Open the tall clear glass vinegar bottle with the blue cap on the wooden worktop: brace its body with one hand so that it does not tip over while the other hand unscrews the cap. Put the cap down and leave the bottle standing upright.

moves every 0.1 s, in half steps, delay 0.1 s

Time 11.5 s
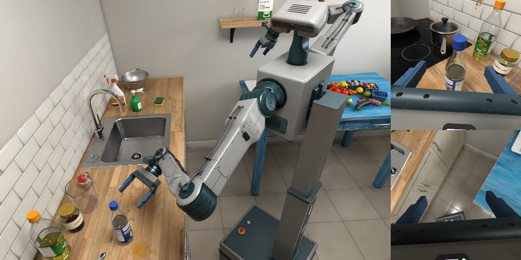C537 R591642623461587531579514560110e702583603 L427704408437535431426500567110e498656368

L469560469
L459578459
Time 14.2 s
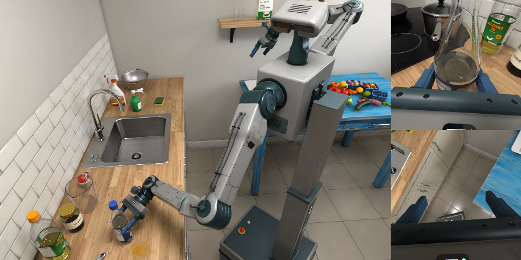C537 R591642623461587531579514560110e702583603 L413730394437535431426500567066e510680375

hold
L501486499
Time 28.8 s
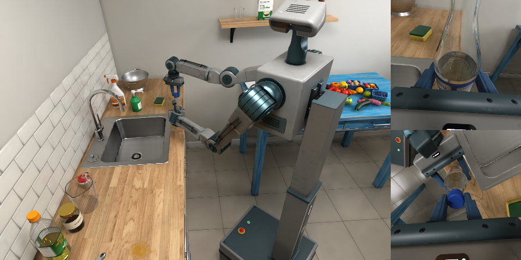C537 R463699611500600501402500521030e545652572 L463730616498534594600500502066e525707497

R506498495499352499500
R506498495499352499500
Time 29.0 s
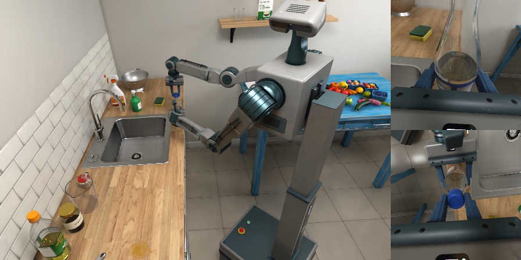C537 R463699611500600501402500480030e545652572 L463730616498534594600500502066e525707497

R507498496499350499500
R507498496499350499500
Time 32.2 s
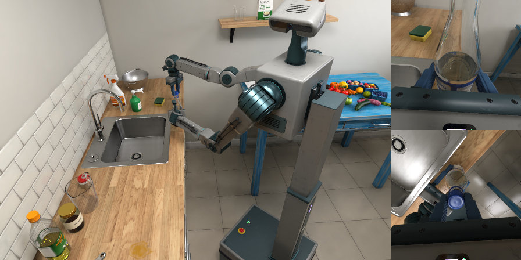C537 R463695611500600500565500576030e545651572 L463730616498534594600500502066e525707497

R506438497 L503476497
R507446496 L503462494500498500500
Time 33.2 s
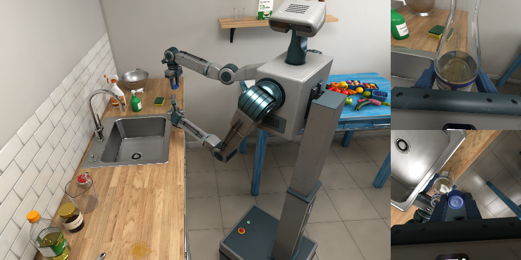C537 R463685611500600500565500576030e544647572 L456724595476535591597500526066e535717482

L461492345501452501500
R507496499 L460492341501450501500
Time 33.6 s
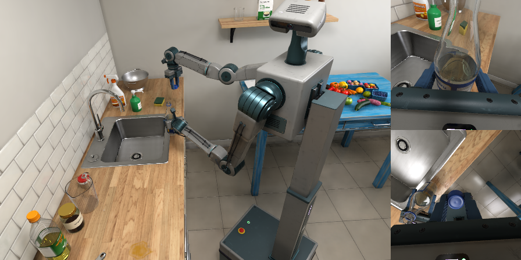C537 R463685611500600500565500576030e544647573 L450724570453535581586500551066e542722466

R512520513490526504500 L461492340501450501500
R515532519486540505500 L461492340501450501500
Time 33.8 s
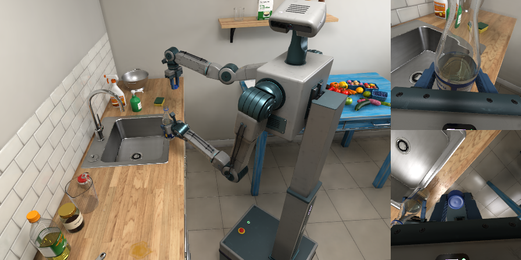C537 R463686612500600499568501574030e545648574 L447724561445535576581500559066e544724457

R515544519484558506500 L461492340501450501500
R512552516483572508500 L463494338501450501500
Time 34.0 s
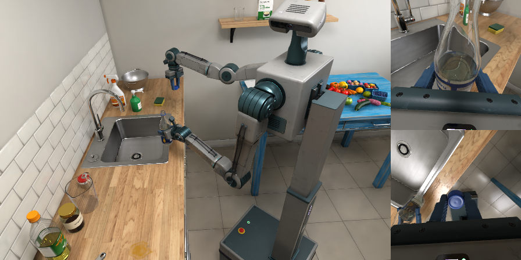C537 R464689613498600495576505565030e546649576 L444724548435535567572500570066e545725448

R505560506484582506500 L463494338501448501500
R503564497486586505500 L464494337501448501500
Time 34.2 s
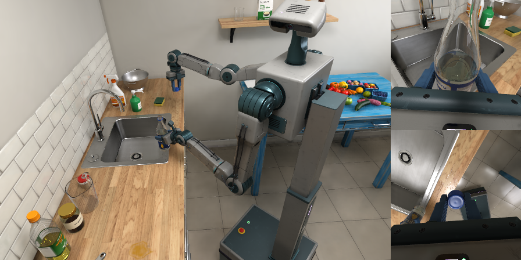C537 R464695615494599490590510542030e548652577 L440725532424535555559500581066e545724439

R498568489487588504500 L464492337500448503500
R496568484489588502500 L466492336500450503500
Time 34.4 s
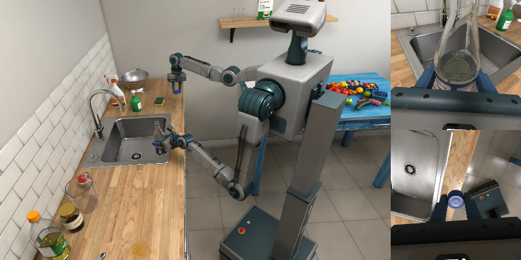C537 R464700614490599488597512519030e549656577 L436725519417535544547499588066e544723431

R496568484489590502500 L465492334500450503500
R496570487489590502500 L467492334500450503500
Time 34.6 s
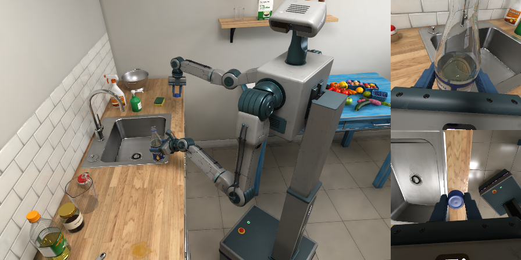C537 R463706613487598488599513494030e550660576 L433724506412535532534499594066e543721422

R498572491486590502500 L467492334500448503500
R499570496484590504500 L470492335500448503500
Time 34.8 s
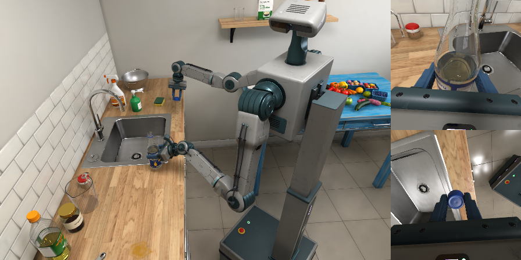C537 R462711612484598489596513475030e551664574 L431724496409535523525499597066e540719414

R501568501484590504500 L470492335499448501500
R503568506481590503500 L472494333499448501500
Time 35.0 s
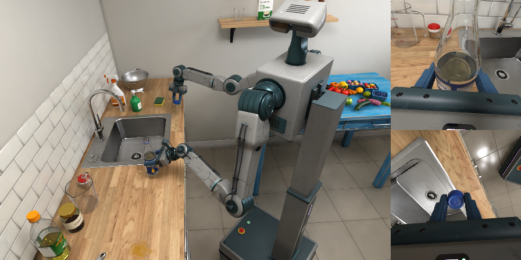C537 R462717612481597489587512451030e553668574 L428724483407535510511499599066e537715406

R502566509481590503500 L472492333499450501500
R502566509480590505500 L472492333499450501500
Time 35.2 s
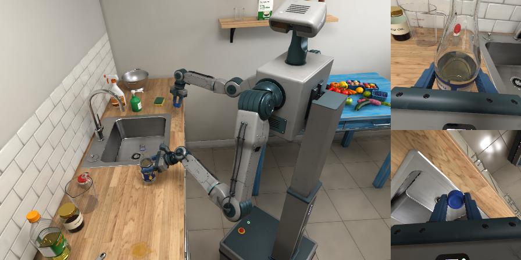C537 R461724612476597489567508426030e554670574 L425725467406535494493499600066e533710398

R501566504481590503500 L472492333499450501500
R503566497483588505500 L472492333499448501500
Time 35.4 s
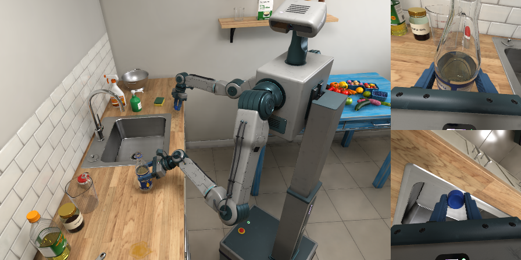C537 R461730613473596491546505412030e555673573 L423725453408535482480499598066e528704391

R502564487487584507500 L474492333499448501500
R501562477493576507500 L474492333499448501500
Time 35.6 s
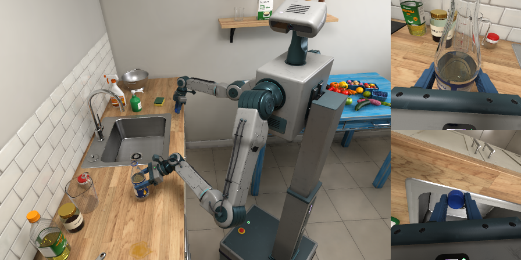C537 R461734613471595493529502404030e557676571 L421725444411535472470499595066e523698385

R501556472497562506500 L477492333499448501500
R501550472500546506500 L477490333499448501500
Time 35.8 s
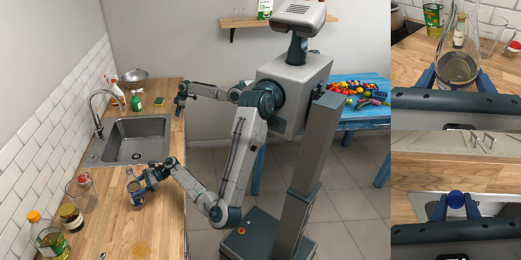C537 R461739611468595497508500400030e558681568 L418725431415535460457499590066e518690379

R502546479501530504500 L480490342499452501500
R505544487 L482490356499456501500
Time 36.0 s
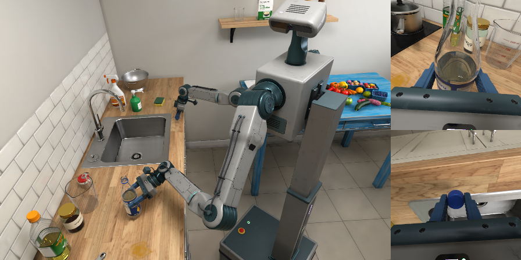C537 R460744608466594502494500400030e559683565 L416725414424535446442499582066e513683375

R506540495 L485492380499462501500
R507536499 L490494403497468500500
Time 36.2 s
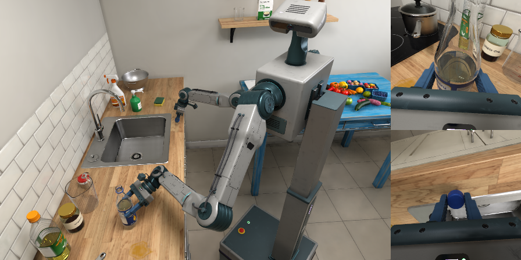C537 R460748607466594503491500400030e559683564 L414725404430536438434499575066e510677373

R506526500 L494502432497478500500
R506516500 L499512455497486500500
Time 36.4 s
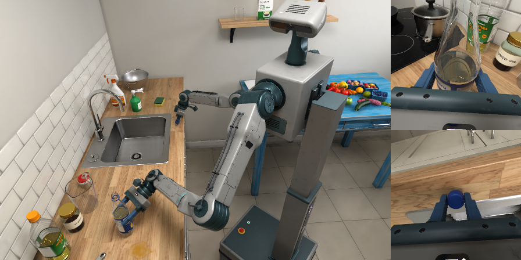C537 R460751608466594503491500400030e559683565 L413726398435535433428500570066e508675372

R506506500 L504520475499492501500
L505522487
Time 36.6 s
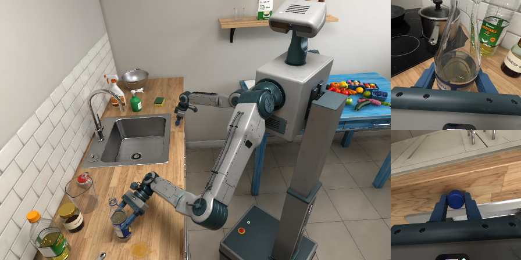C537 R460752607466594503491500400030e559683565 L413728395437535431426500568066e508677373

R506498500 L504516496
L504508499
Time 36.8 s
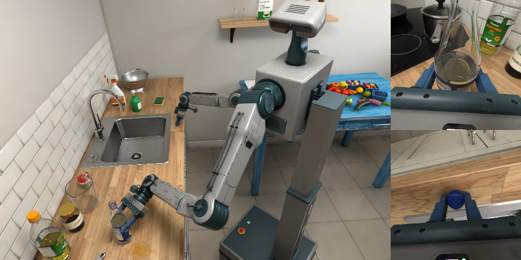C537 R460753607466594503491500400030e559683565 L413730394437535431426500567066e510679374

hold
hold
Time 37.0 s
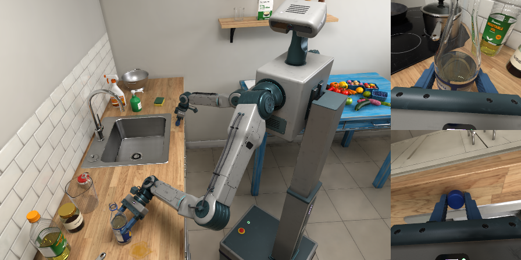C537 R460753608466594503491500400030e559682565 L413730394437534430426500567066e510680374

R503496500500502500500
hold
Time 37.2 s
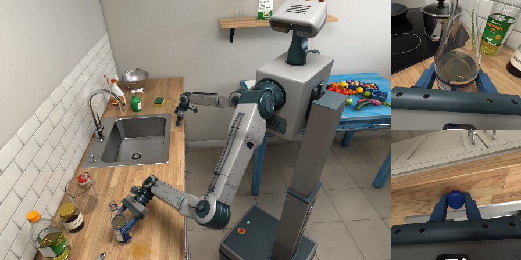C537 R461753608466594503491500400030e559682565 L413730394437534431426500567066e510680374

hold
hold
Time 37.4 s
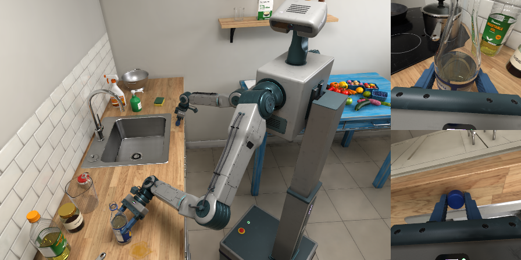C537 R460753608466594504490500400030e558682565 L413730394437535431426500567066e510680374

R504496499500500500530 L504502499500500500535
hold
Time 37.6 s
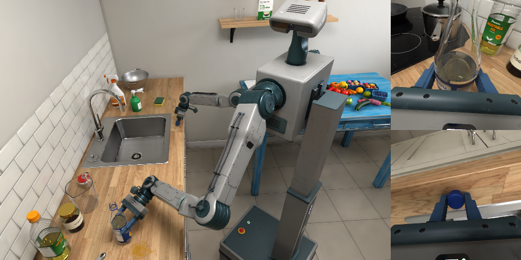C537 R460753608466594504490500400030e558682565 L413730394437534431426500567066e510680374

hold
hold
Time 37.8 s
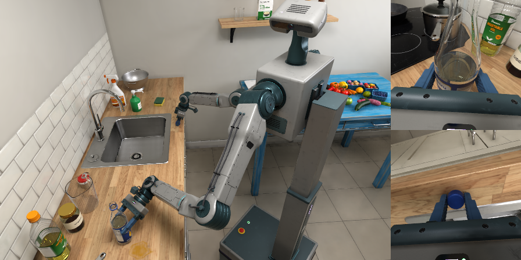C537 R461753608466594504490500400058e558682565 L413731394437535431426500567093e510680375

L503496500
hold
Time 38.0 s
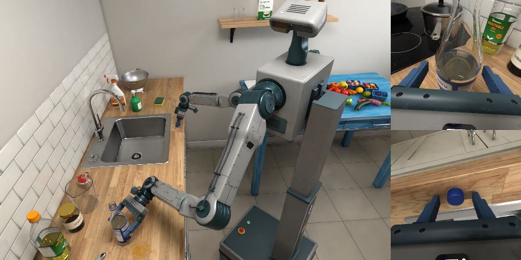C537 R460753608466594504490500400060e558682565 L413731394437535431426500567101e510680375

R503490500 L507492505
R504482502 L512490510
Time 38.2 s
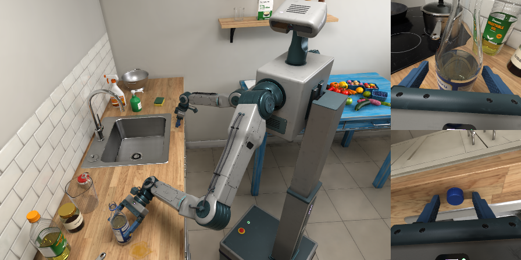C537 R460753607466594504490500400060e558682565 L413731394437535431426500567101e510680375

R503466500 L523482522
R504446499 L538472538
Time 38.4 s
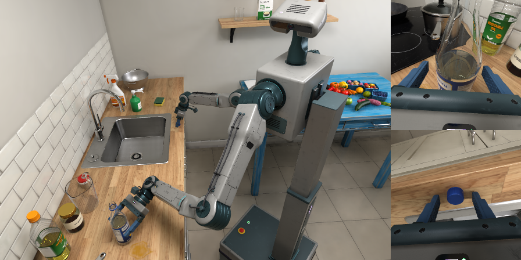C537 R460751608466594504490500400060e559683565 L414730396437535431426500567101e510680374

R504430499 L553462555
R504420499 L566452569
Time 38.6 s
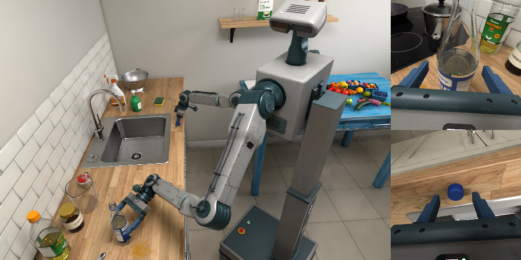C537 R460746608466594504490500400060e559684563 L417728400437535431426500567101e511680374

R504426499 L570450574
R504440499 L569450572
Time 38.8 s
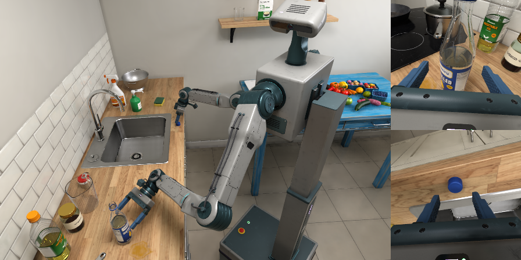C537 R460740608466594504490500400060e559684562 L423724406437535431426500567101e513682375

R504462499 L558458560
R503478500 L543468544
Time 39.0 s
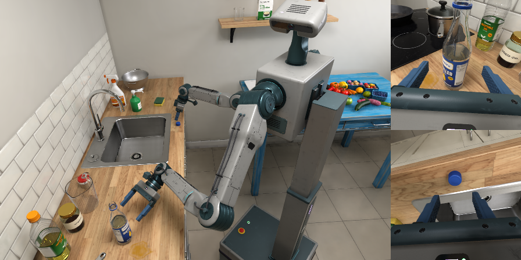C537 R461736608466594504490500400060e559684562 L428720411437535431426500567101e514685376

L527478527
L515488513
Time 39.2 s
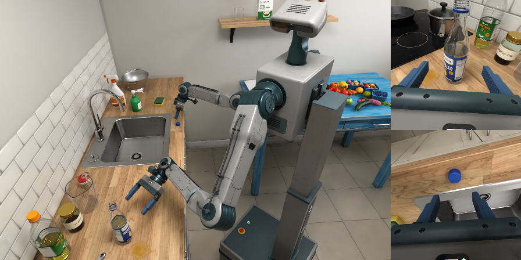C537 R461735608466594503490500400060e559684562 L431719414437535431426500567101e515687377

hold
hold
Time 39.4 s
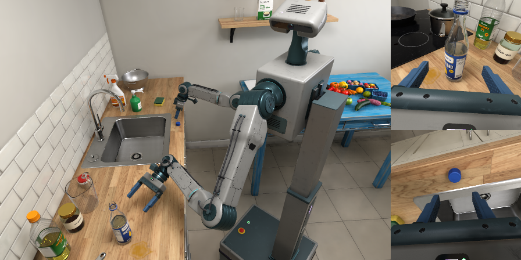C537 R461735608466594503490500400060e559684562 L431718415437535431426500567101e516688378

hold
hold
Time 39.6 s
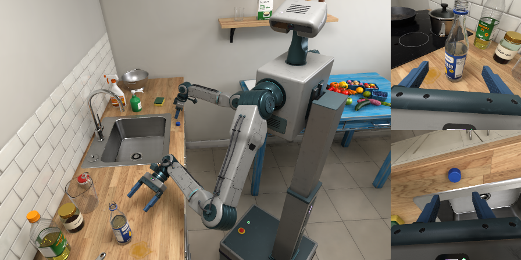C537 R460735608466594504490500400060e559684562 L431718415437535431426500567101e516688378

hold
R501498501
R501498504 L504496502
hold
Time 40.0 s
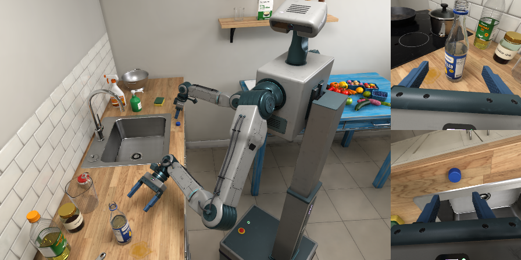C537 R460735608466594504490500400060e559684562 L431718415437535431426500567101e516688378

hold
R503498500
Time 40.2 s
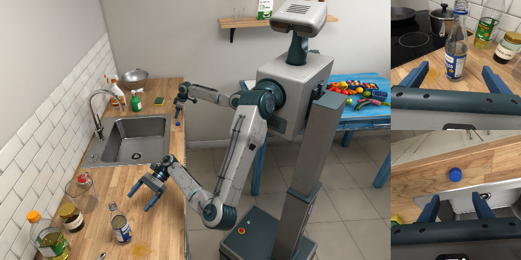C537 R460735608466594504490500400060e559684562 L431718415437535431426500567101e516688378

L503496500
hold
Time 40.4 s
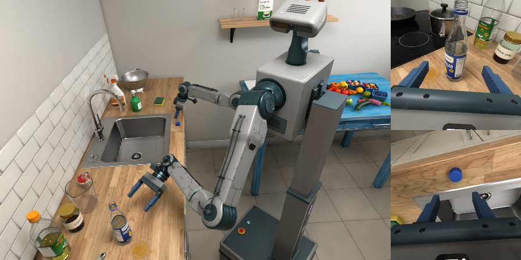C537 R460735608466594504490500400060e559684562 L431718415437535431426500567101e516688378

hold
hold
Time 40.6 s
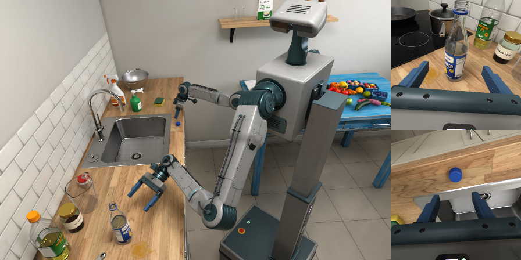C537 R460735608466594504490500400060e559684562 L431718415437535431426500567101e516688378

hold
hold
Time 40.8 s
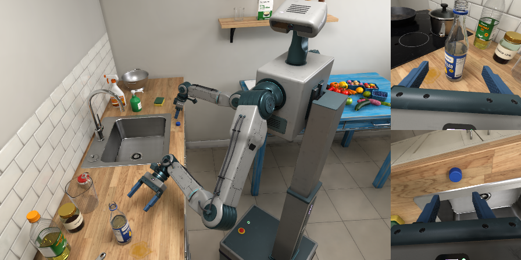C537 R460735608466594504490500400060e559684562 L431718415437535431426500567101e516688378

hold
